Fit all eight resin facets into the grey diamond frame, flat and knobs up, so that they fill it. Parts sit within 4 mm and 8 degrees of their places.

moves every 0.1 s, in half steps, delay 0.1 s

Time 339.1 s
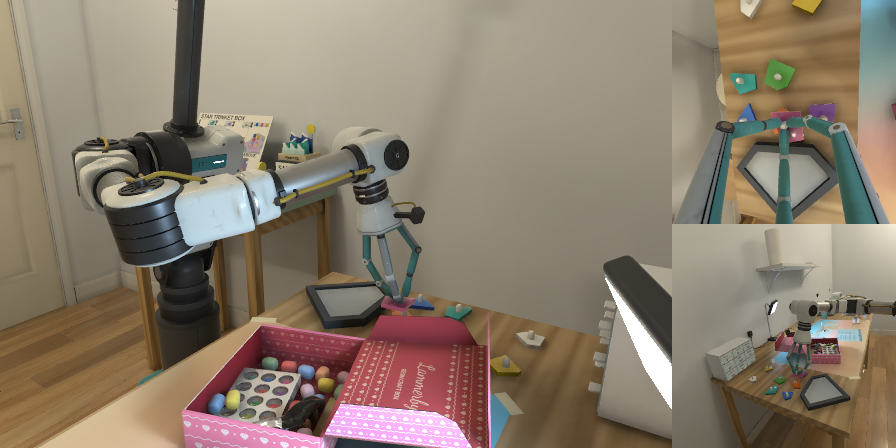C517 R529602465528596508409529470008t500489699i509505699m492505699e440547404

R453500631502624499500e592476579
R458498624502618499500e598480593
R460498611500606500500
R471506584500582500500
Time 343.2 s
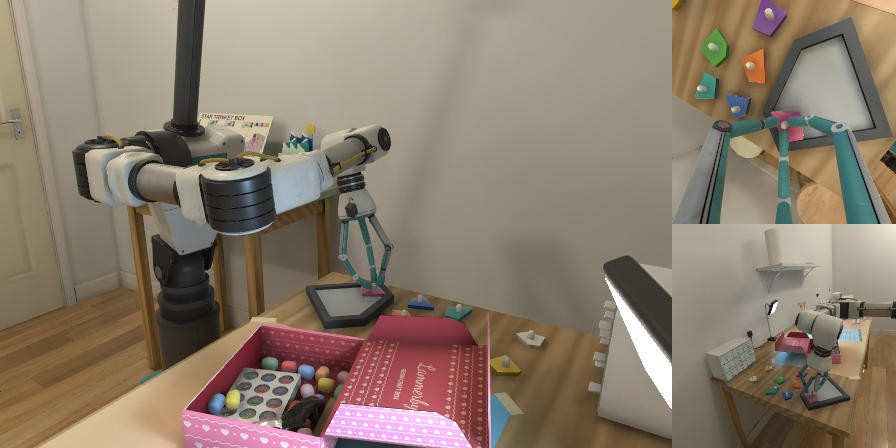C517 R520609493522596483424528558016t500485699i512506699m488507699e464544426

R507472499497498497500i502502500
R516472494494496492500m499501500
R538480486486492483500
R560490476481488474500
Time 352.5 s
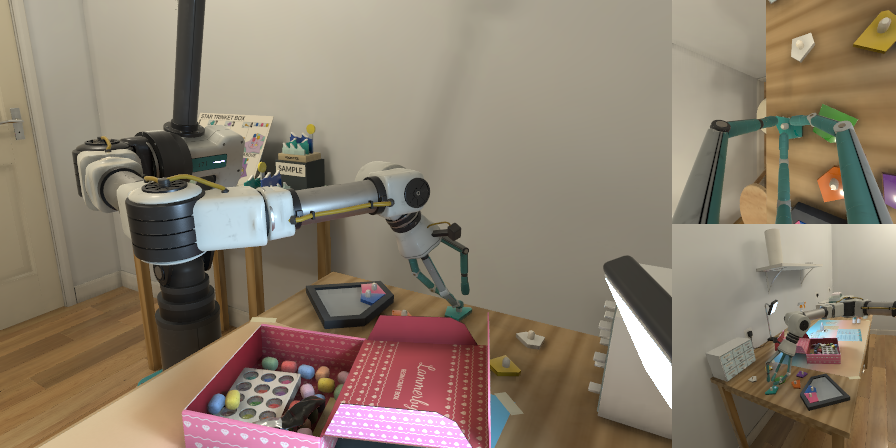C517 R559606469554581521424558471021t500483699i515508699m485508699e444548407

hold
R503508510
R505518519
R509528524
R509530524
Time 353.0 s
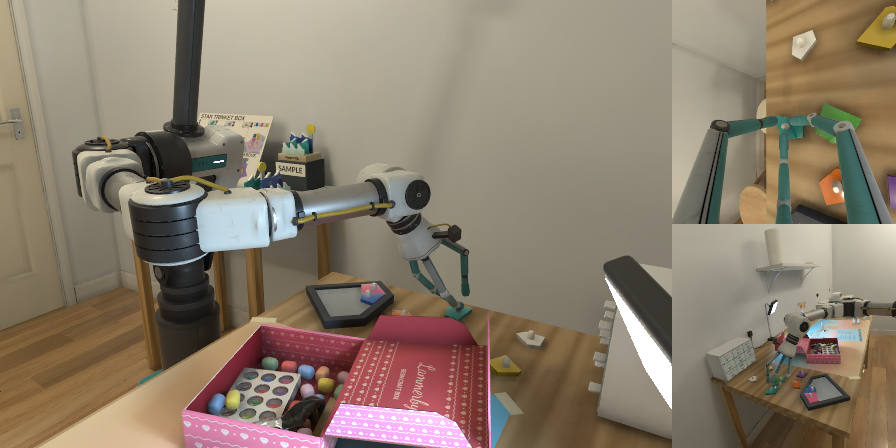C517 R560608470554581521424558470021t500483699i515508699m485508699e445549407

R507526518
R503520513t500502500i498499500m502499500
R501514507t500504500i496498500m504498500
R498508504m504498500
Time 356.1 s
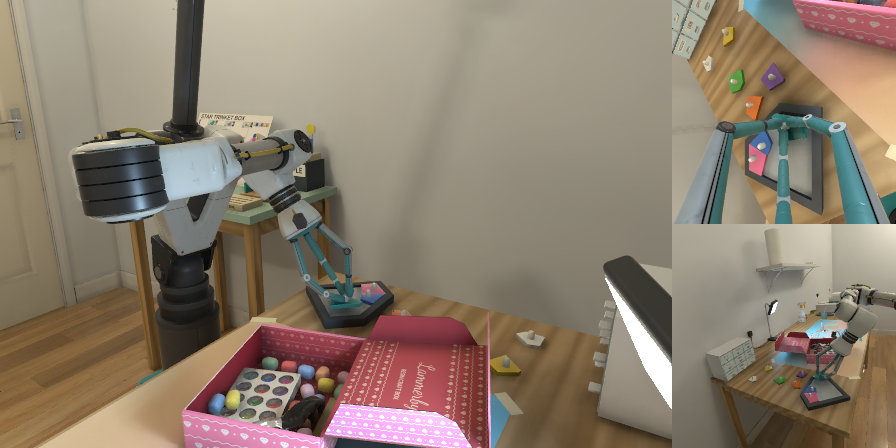C517 R504606469552584482421555527008t500490699i509504699m490505699e433532401

R500504503
hold
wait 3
R500500503500498500500
R500502503500496500500
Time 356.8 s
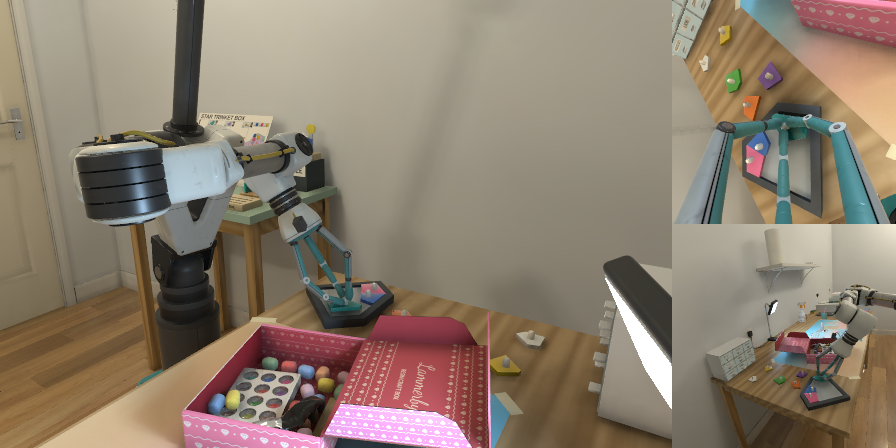C517 R504607469551584482421554527008t500490699i509504699m490505699e434533401

R501506502
R501510502
R500510500500498500500
R499508498
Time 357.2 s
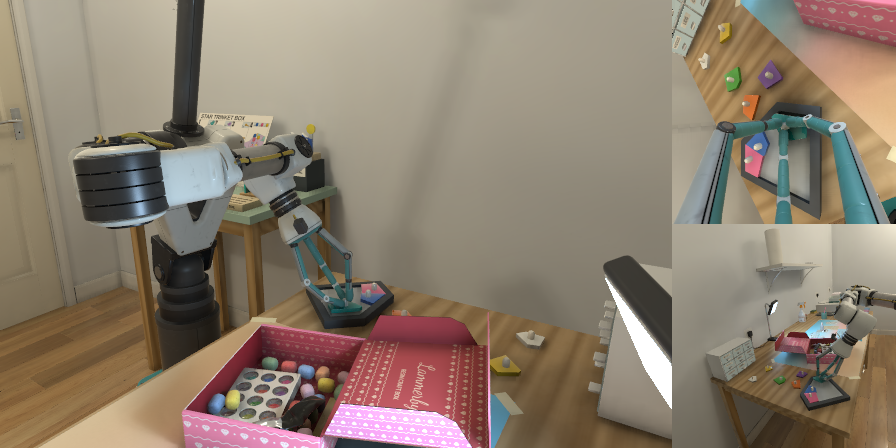C517 R504608469552584483420554526008t500490699i509504699m490505699e433534401

R496504495
R498502494
R499502496
R499502498
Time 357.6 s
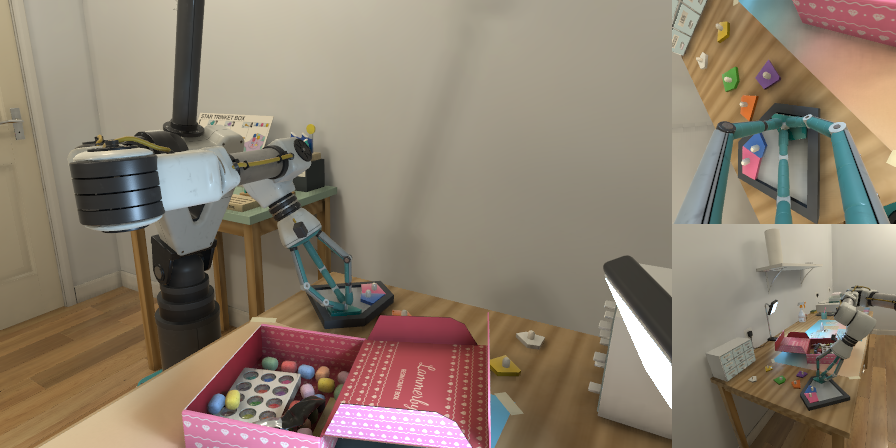C517 R503609468552584483420554526008t500490699i509504699m490505699e432535400

R498502501
R498502501
hold
hold
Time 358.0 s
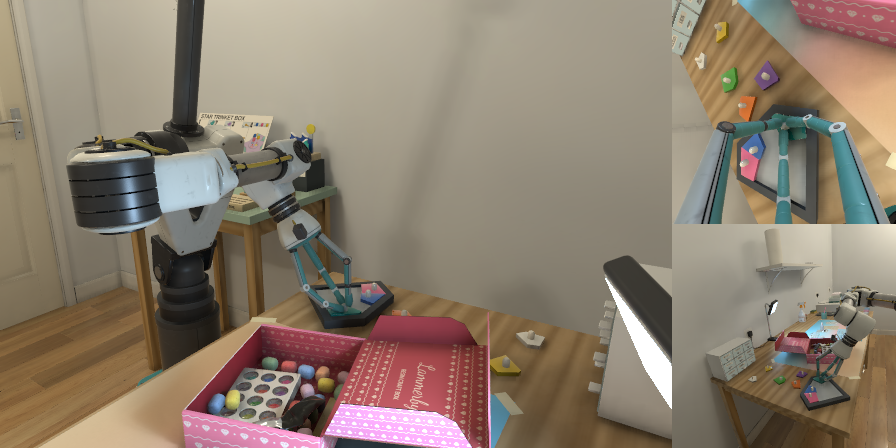C517 R503610468552584483420554526008t500490699i509504699m490505699e432535400

hold
R500498503t500503500i494498499m506497498
R500496503t500501500i498499500m502499500
Rt500499500i501500500m499500500
R500494503i501501500m499501500
R500492503t500498499i502501499m498501499
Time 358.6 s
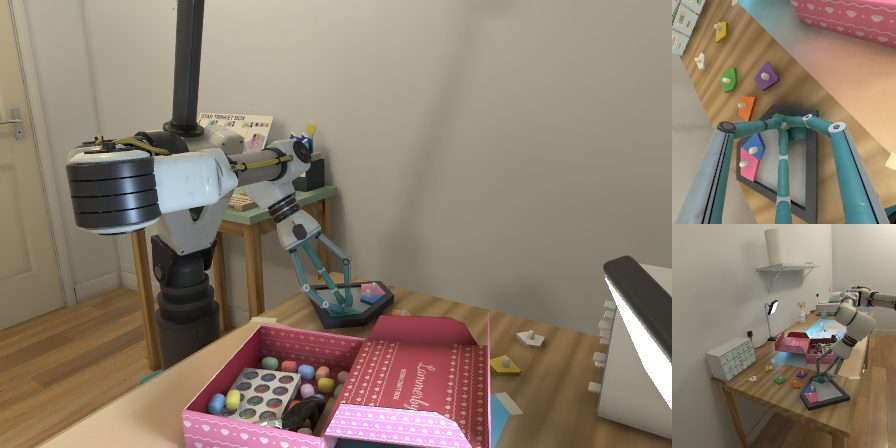C517 R503610468552584483420554526009t500490699i510505700m489505700e432536399

R500488503t500497500m498501500
R500482503t500496500i503502500m496502500
R501476502500502500500t500496500i503502500m497503500
R507472496500510500500t500497500i503502500
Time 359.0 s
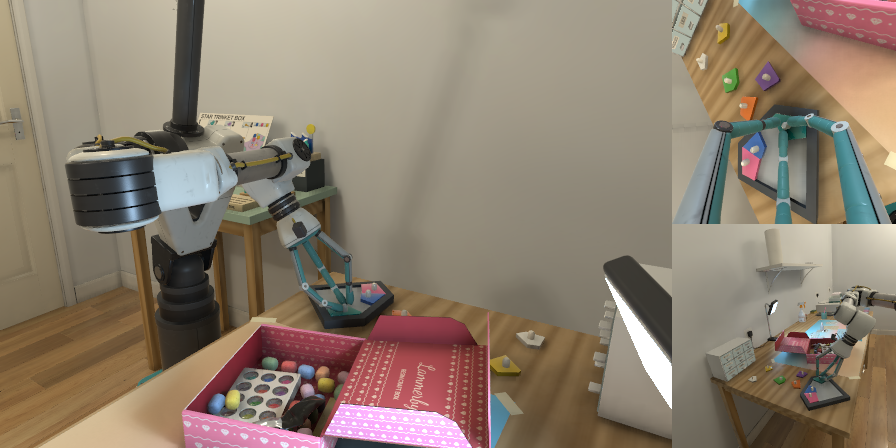C517 R503608468552584483420554526015t500486699i512506699m487506699e431535399

R517470489500524500500e517478514
R537478472498550501500
R555488457500578500500
R572498445500598500500t500499501i500501501
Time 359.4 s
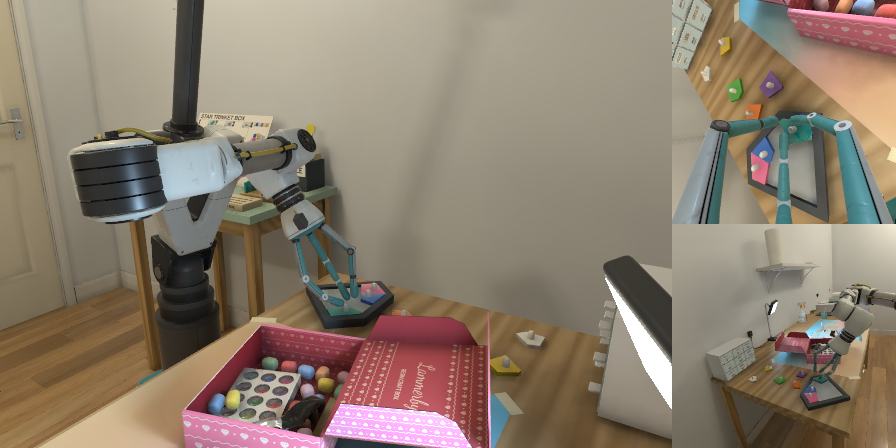C517 R505604465549584478423554535021t500484699i515508699m485508699e434532401

R577506439499604498500e588512562
R566510448497590500500e574500558
R548510460497568500500e553482547
R528506477499542498500e528478531
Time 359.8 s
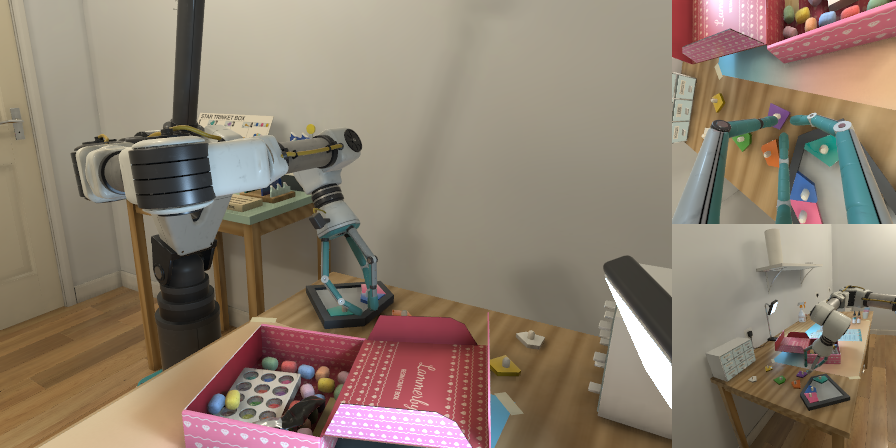C517 R515605454531584456451554569022t500483700i515509700m485508699e448532411

Re512486514
hold
hold
hold
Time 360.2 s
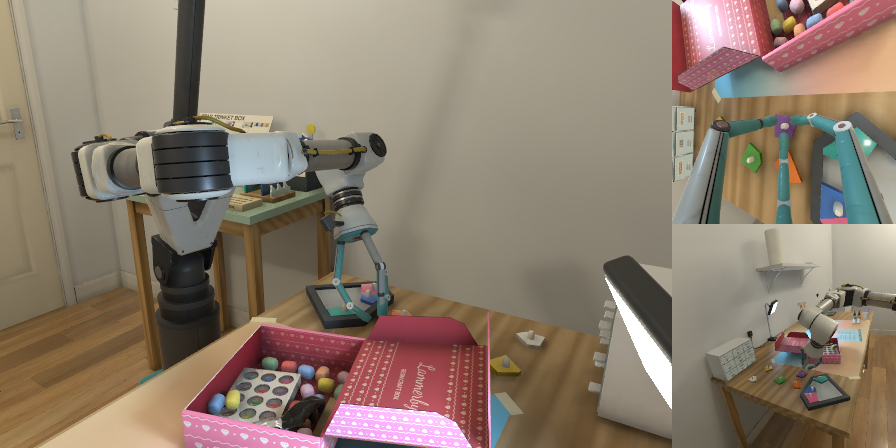C517 R518606451523584451464554576022t500483700i515509700m485508699e452530415

hold
hold
R508508501
R516518497
R520528496
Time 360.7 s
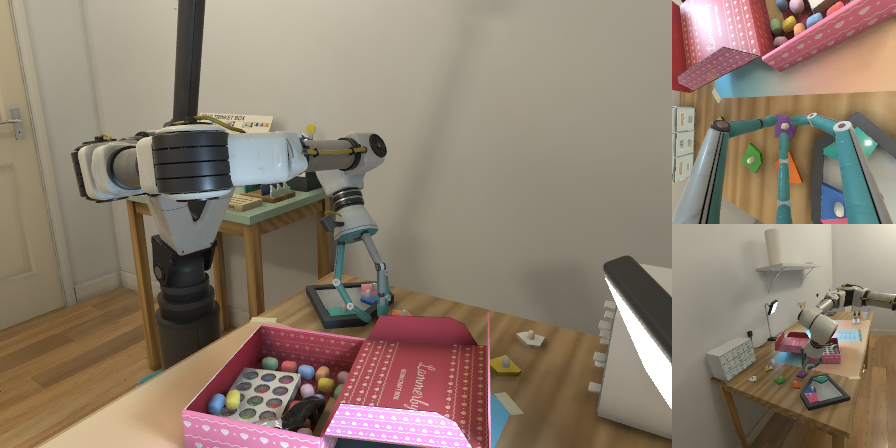C517 R519606451523584451465554576022t500483700i515509700m485508699e452530415

R520530496
R514526498
R508520501t500504500i497498500m502499501
R504514502t500506500i495497500m504498501
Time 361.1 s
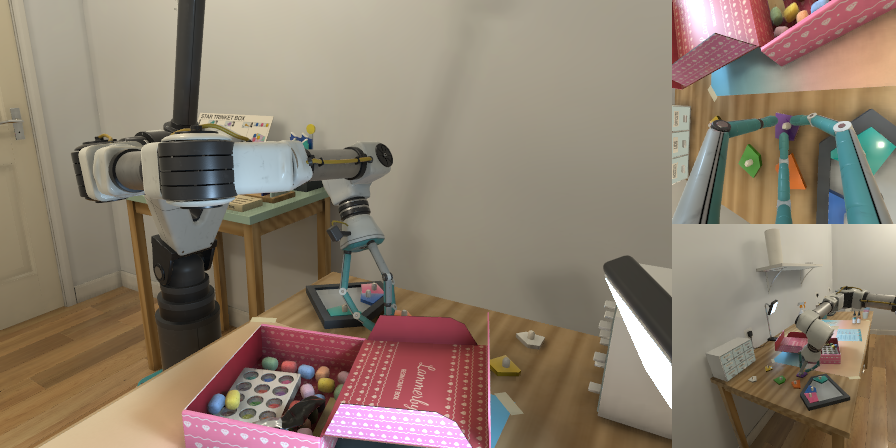C517 R522611450523584451464554576022t500483700i515509700m485508699e453532415

R501508502t500506500i495497500m504498500
Rt500506500i495497500m505498500
Rt500506500i499500500m505498500
Rt500501500m505498500
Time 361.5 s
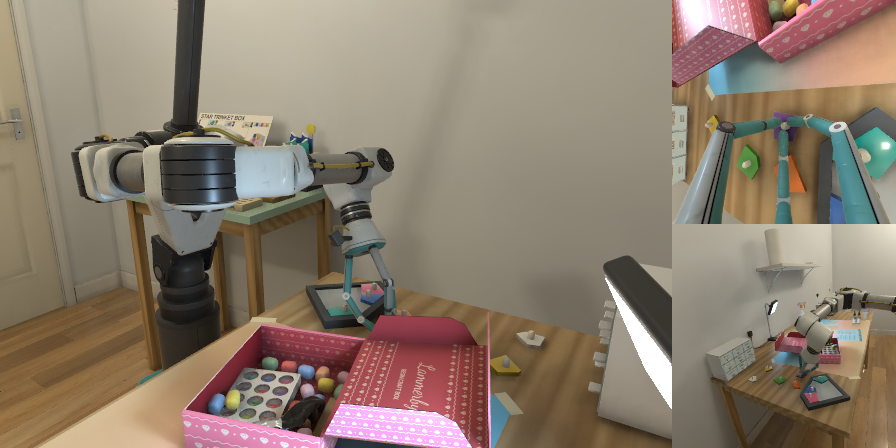C517 R522613450523584451464554576010t500489700i511505700m489505699e454534416

Rt500504498i494498498m504499498
Rt500506497i490496497m507497497
R498502501t500507497
Ri492497498
Ri492497497
R500498503
R500478503t500506498
R500456503500498500500
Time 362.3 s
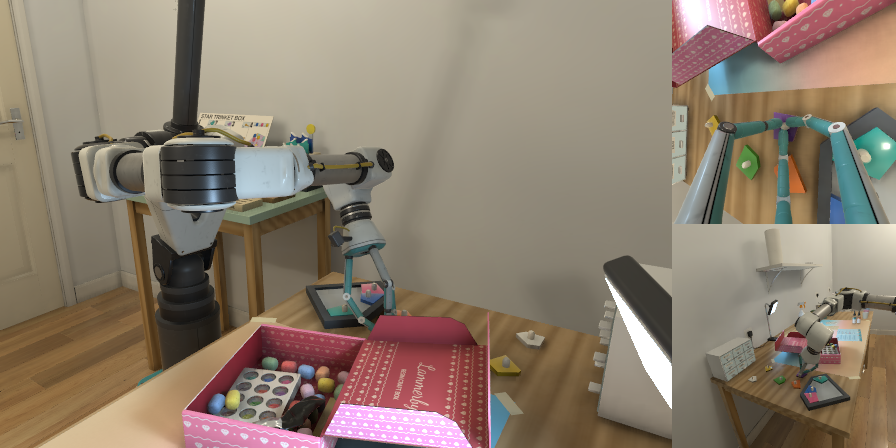C517 R522613450523584451465554576008t500491699i510504699m490504699e454534416

R496436508500488500500
R490430516500476500500
R483446530498450501500
R473468546500422503500
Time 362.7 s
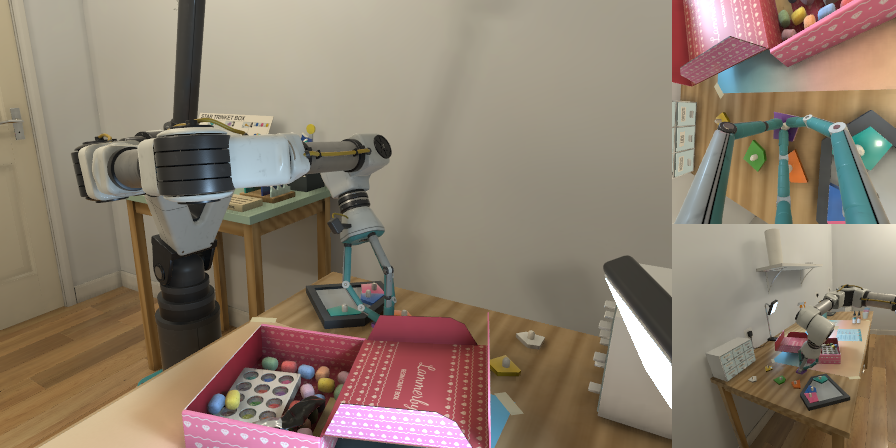C517 R522605451526584452461554574008t500491699i509505699m490505699e452529415

R466486559500392503500e415494436
R461494572501372502500e393506422
R459496579501358502500e380520418
R460498580501352502500e378532425
